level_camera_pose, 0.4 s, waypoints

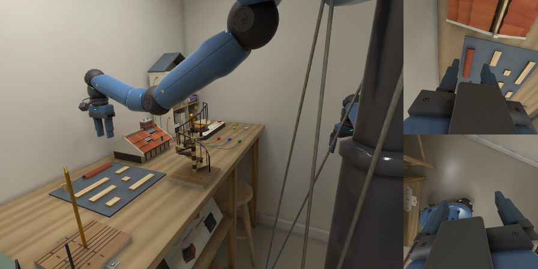R 641 410 969, 4 99 16, 100 -5 5, 94. L -413 267 883, -1 100 0, 90 0 -43, 46. Base. Camera 1235, -1 31 95, 100 4 0
R660603492504599516600495505094 L397567471499600500590500457046 B500500500

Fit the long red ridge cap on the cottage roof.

R660602491504599517600495505094 L396567470500600500590500457046 B445532500
